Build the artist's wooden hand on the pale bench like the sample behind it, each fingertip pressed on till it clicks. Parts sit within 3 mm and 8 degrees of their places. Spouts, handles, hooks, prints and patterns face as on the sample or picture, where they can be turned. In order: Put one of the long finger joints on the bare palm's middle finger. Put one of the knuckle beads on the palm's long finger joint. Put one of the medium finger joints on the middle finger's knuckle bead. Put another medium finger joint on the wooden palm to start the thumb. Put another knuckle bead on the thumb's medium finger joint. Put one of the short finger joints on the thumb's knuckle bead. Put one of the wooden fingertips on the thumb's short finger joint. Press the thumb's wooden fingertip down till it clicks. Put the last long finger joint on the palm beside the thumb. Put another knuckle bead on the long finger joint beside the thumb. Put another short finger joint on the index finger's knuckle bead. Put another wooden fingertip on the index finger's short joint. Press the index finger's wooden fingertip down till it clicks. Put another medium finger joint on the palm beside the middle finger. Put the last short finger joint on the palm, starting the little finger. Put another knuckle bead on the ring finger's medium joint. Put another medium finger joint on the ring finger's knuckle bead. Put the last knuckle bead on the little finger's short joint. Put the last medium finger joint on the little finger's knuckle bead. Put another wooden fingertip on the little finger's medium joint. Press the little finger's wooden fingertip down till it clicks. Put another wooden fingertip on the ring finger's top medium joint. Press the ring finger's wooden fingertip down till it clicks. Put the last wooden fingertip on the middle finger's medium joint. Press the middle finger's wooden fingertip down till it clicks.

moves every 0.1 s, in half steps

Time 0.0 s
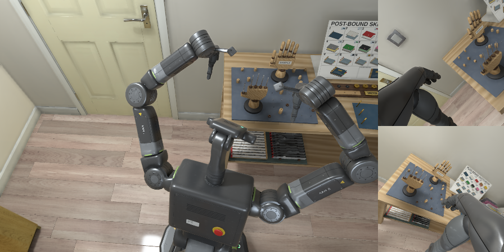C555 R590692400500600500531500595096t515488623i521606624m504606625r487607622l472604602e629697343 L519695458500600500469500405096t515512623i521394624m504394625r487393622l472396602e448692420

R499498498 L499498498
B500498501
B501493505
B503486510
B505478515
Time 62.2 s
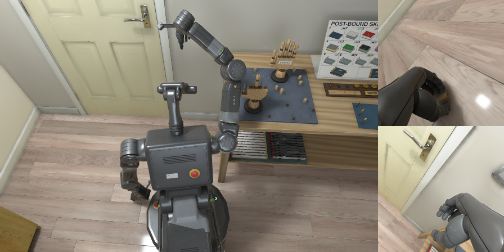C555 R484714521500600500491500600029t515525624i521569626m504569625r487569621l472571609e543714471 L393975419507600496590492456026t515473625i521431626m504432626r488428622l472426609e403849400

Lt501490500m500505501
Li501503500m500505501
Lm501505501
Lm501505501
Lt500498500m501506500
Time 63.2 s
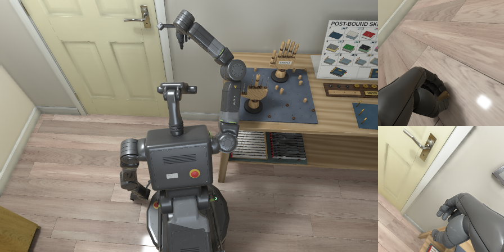C555 R484715521500600500491500600029t515525624i521569626m504569625r487569621l472571609e543714471 L392974419506600496590493456014t516465624i522434626m504438628r488428622l472426609e402849400

Lt499492498i500503500
Lt499491498
Lt499490497
Li500503500m500504499
hold
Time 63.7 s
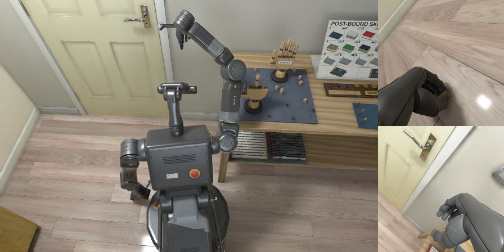C555 R484714521500600500491500600029t515525624i521569626m504569625r487569621l472571609e543714471 L392974419506600496590493456013t515463624i522434627m504437628r488428622l472426609e402849400

hold
hold
hold
hold
L506498498
hold
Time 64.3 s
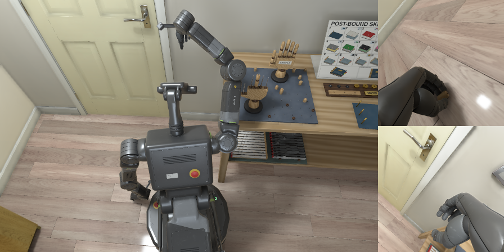C555 R484715521500600500491500600029t515525624i521569626m504569625r487569621l472571609e543714471 L392974419507600496590493456013t515463624i523434627m504437628r488428622l472426609e402849400

L504496500
L503494501t498502501
L500492500t498503501
L499490498t498503501m500504499
L501488497t499499500i500502500
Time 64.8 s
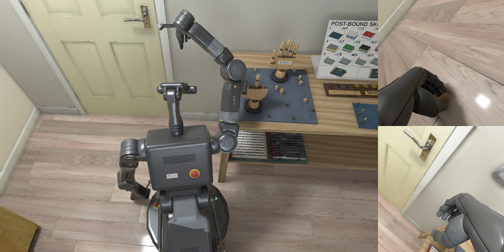C555 R484714521500600500491500600029t515525624i521569626m504569625r487569621l472571609e543714471 L393973419507600496590492456015t513468625i522437627m504439628r488428622l472426609e399848399

L499488498t500495498
L500490500m500502499
hold
hold
hold
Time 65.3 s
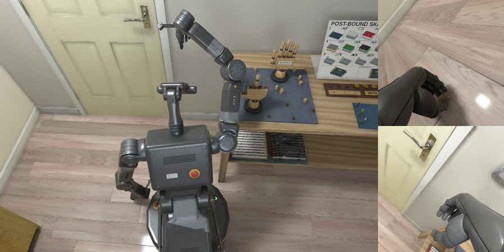C555 R484714521500600500491500600029t515525624i521569626m504569625r487569621l472571609e543714471 L393972419507600496590492456014t513467624i523437627m503439628r488428622l472426609e396847399

Lt500496500i498506498m501505497
Lt501494499
Lt501491499
Lt502487497
Lt502485496
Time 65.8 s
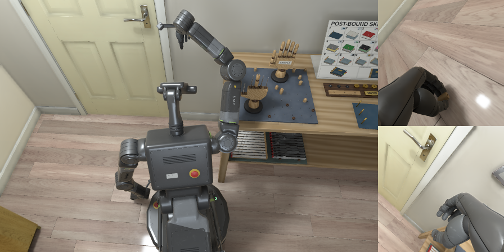C555 R484714521500600500491500600029t515525624i521569626m504569625r487569621l472571609e543714471 L393972419507600496590492456012t514466625i521439626m504439627r488428622l472426609e396847399

Lt502487497
hold
hold
hold
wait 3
R501488494 L499492503e506494501
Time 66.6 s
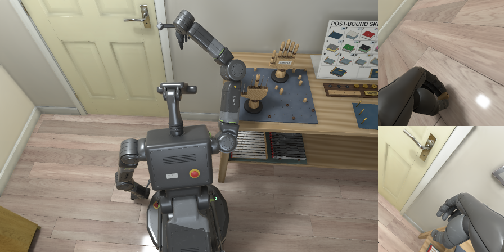C555 R484714521500600500491500600029t515525624i521569626m504569625r487569621l472571609e543714471 L393972419507600496590492456012t514465625i521437626m504439627r488428622l472426609e396847399

R502468489503500501500e500474488 L499476510503500501500e513478501
R503448486e501452480 L499456513e524458501
R504440488503500501500e499442477 L500446507e532446498
R503450498e495444482 L499448498e543446496
R501470509e498456489 L501462490e571456500
